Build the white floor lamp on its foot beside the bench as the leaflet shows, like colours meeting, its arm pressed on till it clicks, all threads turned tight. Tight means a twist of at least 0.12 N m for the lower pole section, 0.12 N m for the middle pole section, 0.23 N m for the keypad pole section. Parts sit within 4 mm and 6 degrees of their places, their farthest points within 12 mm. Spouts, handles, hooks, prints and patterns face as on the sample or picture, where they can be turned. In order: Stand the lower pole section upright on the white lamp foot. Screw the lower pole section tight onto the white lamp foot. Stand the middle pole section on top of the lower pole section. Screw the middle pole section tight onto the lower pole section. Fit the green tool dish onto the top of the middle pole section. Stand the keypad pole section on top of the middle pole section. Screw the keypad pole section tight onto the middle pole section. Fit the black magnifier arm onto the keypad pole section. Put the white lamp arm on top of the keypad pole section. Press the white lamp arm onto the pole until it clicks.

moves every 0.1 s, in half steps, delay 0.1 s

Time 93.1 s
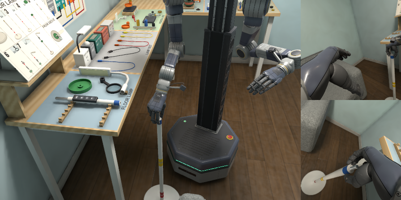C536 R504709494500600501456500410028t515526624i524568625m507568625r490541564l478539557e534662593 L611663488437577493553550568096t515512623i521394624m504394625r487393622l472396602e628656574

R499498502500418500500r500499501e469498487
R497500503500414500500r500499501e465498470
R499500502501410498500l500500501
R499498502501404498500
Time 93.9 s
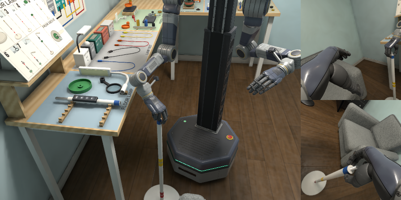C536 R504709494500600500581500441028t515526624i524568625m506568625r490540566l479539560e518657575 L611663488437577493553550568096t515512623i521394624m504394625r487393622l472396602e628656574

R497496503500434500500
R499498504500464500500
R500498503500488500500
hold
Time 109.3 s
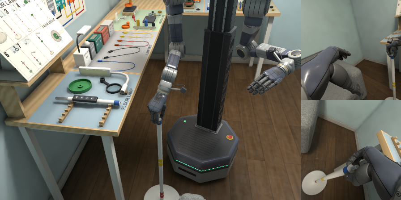C536 R504710494501600500432501427017t516531624i524563625m506564625r490541557l479540552e535661591 L611663488437577493553550568096t515512623i521394624m504394625r487393622l472396602e628656574

R497500503500600500500
R497500503502600501500r500502499l500501499
R497500503502600501500
R497500503500600500500e523438392
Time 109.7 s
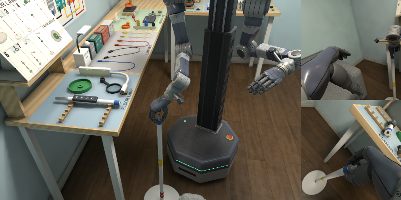C536 R504710494500600500400500493017t516531624i524563625m506563624r490542556l478541551e544656574 L612663488437577493553550568096t515512623i521394624m504394625r487393622l472396602e628656574

R499500504500602500500
R499500504500598500500
R499500504500584500500
R499500504500568500500
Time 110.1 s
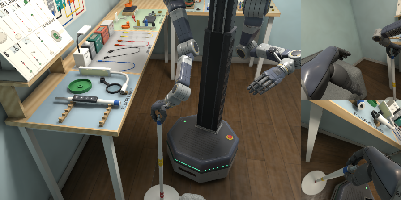C536 R504710494500600500424500565017t516531624i524562625m506563624r490543556l478542550e544641550 L611663488437577493553550568096t515512623i521394624m504394625r487393622l472396602e628655574

R500500506500540500500
hold
R502498504
R500500503500500500500
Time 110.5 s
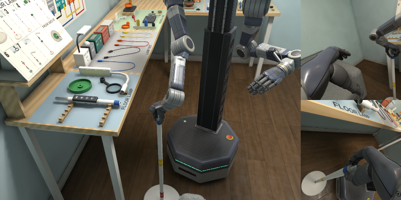C536 R504710494500600500449500586017t516530624i524562625m506563624r490543556l478542550e536633541 L611663488437577493553550568096t515512623i521394624m504394625r487393622l472396602e628655574

hold
hold
R500498506t501516495i499493498m500493498
R500498506500494500500t500506498i500497499m500497499
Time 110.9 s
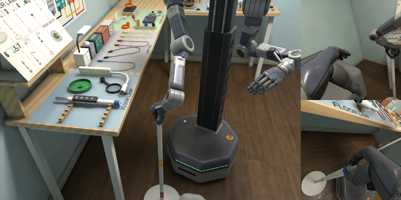C536 R504710494500600500449500586017t516531624i524562625m506563624r490543556l478542550e536632541 L611663488437577493553550568096t515512623i521394624m504394625r487393622l472396602e628655574

R500498503500472500500t500499500i500501500m500501500
R500498503500446500500t500498500i500502500m500502500
R500498503498424499500t500498500i500504500m500504500
R500498503498408499500t499498500e542570596
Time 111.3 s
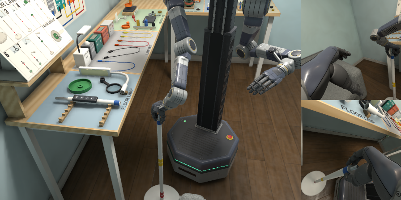C536 R504710494500600500432500573021t516528624i524563625m506564625r490543556l478542550e542638547 L611663488437577493553550568096t515512623i521394624m504394625r487393622l472396602e628655574

R500498503500400500500m500502500
R497498503500400500500
R499498502499400502500i500501500r500499502l500499501
R500498500499400502500m500501500r500498506l501498505
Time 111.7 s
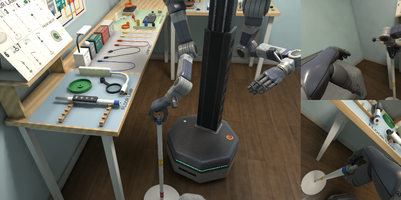C536 R504710494501600500400501509025t516526624i524566625m506567625r490543556l478542550e546653570 L612663488437577493553550568096t515512623i521394624m504394625r487393622l472396602e628656574

R500498500500400500500i500501500r500498504l500498504
R499498502500400500500t499499500i500501500r500498507l501499506
R497498503498406499500
R497498503498412499500r500500504l501500504e465508538
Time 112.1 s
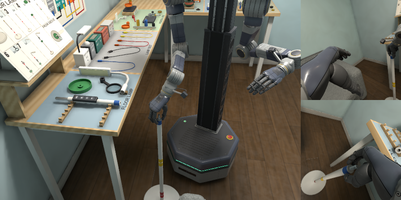C536 R504710494500600501423500436027t515526624i524568625m506568625r490541561l478539555e538661589 L611663488437577493553550568096t515512623i521394624m504394625r487393622l472396602e628656574

R499498502498416499500r500500502
R499500502500418500500e475502502
R500498500500418500500r500500501e470500486
R497500503500414500500e466496472
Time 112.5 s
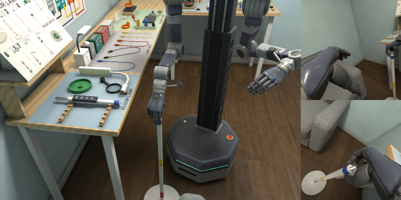C536 R504710494500600500478500402028t515525624i524568625m506568625r490540565l479539559e531662594 L611663488437577493553550568096t515512623i521394624m504394625r487393622l472396602e628656574

R499498502498410499500
R497498503500406497500
R499498502500400500500
R499498502500398500500
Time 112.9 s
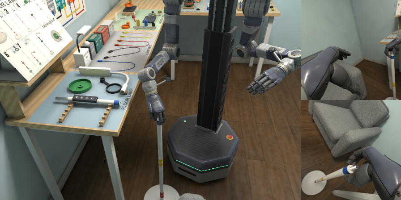C536 R504710494500600500544500410028t515525624i524568625m506568625r490540566l479539559e524660584 L611663488437577493553550568096t515512623i521394624m504394625r487393622l472396602e628655574

R499498502500402500500
R499496502500416500500
R499496502500434500500
R500498503500464500500
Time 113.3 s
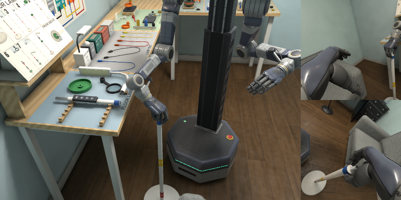C536 R504710494500600500593500462028t515525624i524568625m506568625r490540566l479539559e513653567 L611663488437577493553550568096t515512623i521394624m504394625r487393622l472396602e628655574

R500498503
R500498503500498500500
hold
hold
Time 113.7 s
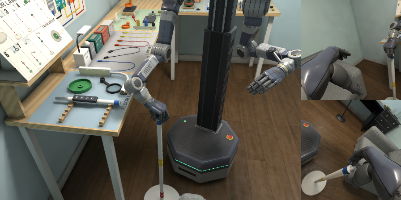C536 R504709494500600500598500478028t515525624i524568625m506568625r490540566l479539559e510650563 L611663488437577493553550568096t515512623i521394624m504394625r487393622l472396602e628655574

R500502500t500504500i500497500m500497500
Ri500496500m500496500
R502502501t500504500i500496500
R500502503t500504500i500496500m500496500
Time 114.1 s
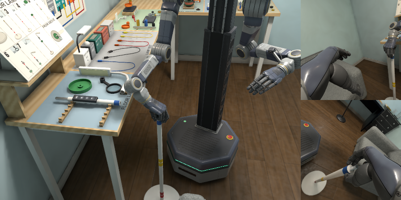C536 R504710494500600500598500478022t515528624i524565625m506565625r490540566l479539559e510649563 L611663488437577493553550568096t515512623i521394624m504394625r487393622l472396602e628655574

R500502503t500499500i500496500m500501500
R500502503500506500500i500498500
R500504503500526500500t501513496i499495498m500494498r500500499l500500499
R500502503500552500500t503526491i498489496m499488495r500500497l500500497
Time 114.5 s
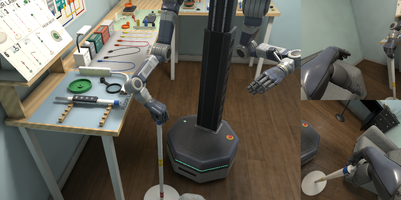C536 R504710494500600500596500474021t515528624i524562625m506565625r490540566l479539559e511650564 L611663488437577493553550568096t515512623i521394624m504394625r487393622l472396602e628655574

R502500501500574500500t502522493i498491497m499489496
R500498500499590502500t503522493i498490497m499489496r500500497
R499498502499596502500t503525491i498488496m500488495r500500497l501501498
R499500502500598500500t503528489i498486495m500486494l501501498
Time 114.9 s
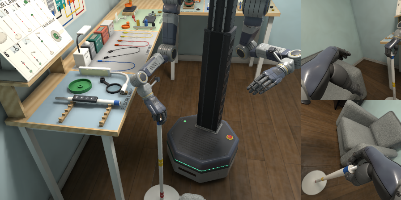C536 R504711494500600500565501424017t515531624i524562625m506564625r490540563l479539556e519658576 L611663488437577493553550568096t515512623i521394624m504394625r487393622l472396602e628655574

R499500502500596500500t503531486i497484494m500484493r500500497l501501498
R502500501500592500500t504532485r500500497l500500498
R500500500498588499500m499483492l500500498e532506540
R499498502498584499500r500501497l500500498
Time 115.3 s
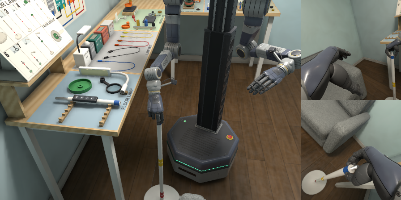C536 R504711494500600501499501400016t515532624i524562625m507564625r491540559l479540554e528662591 L611663488437577493553550568096t515512623i521394624m504394625r487393622l472396602e628655574

R499498502500584500500e526500506
R499500502500584500500e532498487
R500500503502588501500r499501499l500501499
R497500503502594501500
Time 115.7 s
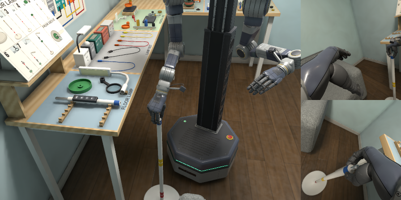C536 R504711494501600500440500420016t516532624i524562625m507564625r491541557l479541552e534662593 L611663488437577493553550568096t515512623i521394624m504394625r487393622l472396602e628656574

R497500503500598500500
R497500503500598500500r500502499
R497500503502598501500e543464408
R497500503502598501500
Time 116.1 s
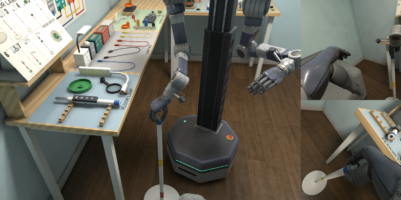C536 R504711494500600500402500482016t516532624i524562625m507564625r490543556l478542551e541659580 L611663488437577493553550568096t515512623i521394624m504394625r487393622l472396602e628656574

R499500504500598500500
R498500506500598500500
R499500504500592500500
R499500504500580500500
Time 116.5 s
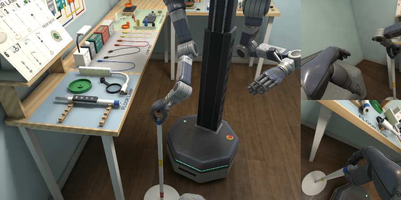C536 R504711494500600500416500554016t515532624i524562625m507564625r490543556l478542551e545647558 L611663488437577493553550568096t515512623i521394624m504394625r487393622l472396602e628656574

R499498504501566498500
R500498506501546498500
R500498506500526500500
R502498507498512499500
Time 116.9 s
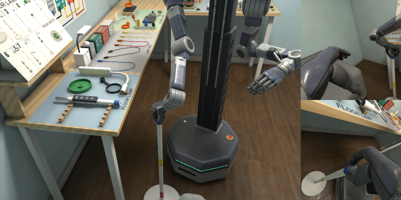C536 R504711494499600500446499584016t511532623i524560625m508565625r490543556l478542551e537634542 L611663488437577493553550568096t515512623i521394624m504394625r487393622l472396602e628656574

hold
hold
Rt510532486i497487494m498481491
hold
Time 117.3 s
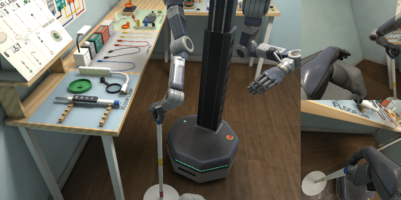C536 R503711494499600500449499586016t511532623i524560625m508565625r490543556l478542551e536633542 L611663488437577493553550568096t515512623i521394624m504394625r487393622l472396602e628656574

hold
hold
Rt511532486i497485495
hold
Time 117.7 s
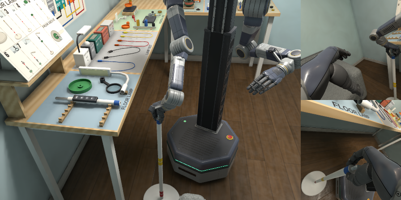C536 R503711495500600501449499586016t511532623i524561625m508565625r490543556l478542551e535633542 L611663488437577493553550568096t515512623i521394624m504394625r487393622l472396602e628656574

Rt506517495i499492498m498489496
Rt499500500i500500499m500499500
R504496498t500498500i500501499m500501500
R504496498t500497500i499503500m501502500
R503490500t500496500i499503500m500502500
R503478500t501491500i499507500m500506499r500499502l500499501
